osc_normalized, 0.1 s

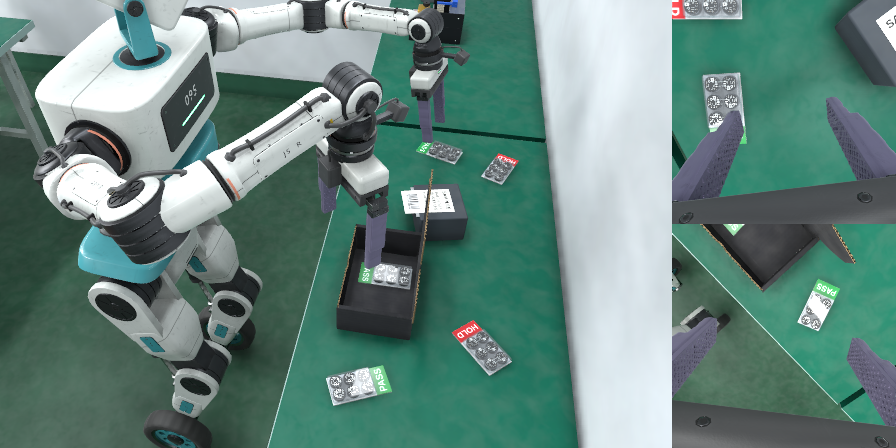R 495 -197 335, 0 0 -100, 69 -73 0, 128. L 581 369 148, 19 -6 -98, -21 -98 1, 82. Base. Camera 628 -815 1004, -17 67 -72, 97 24 0

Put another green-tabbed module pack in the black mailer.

[0.000, 0.000, 0.000, 0.000, 0.000, 0.000, -1.00, 0.023, 0.133, -0.028, -0.004, -0.023, -0.019, -0.28, 0.000, 0.000, 0.000]
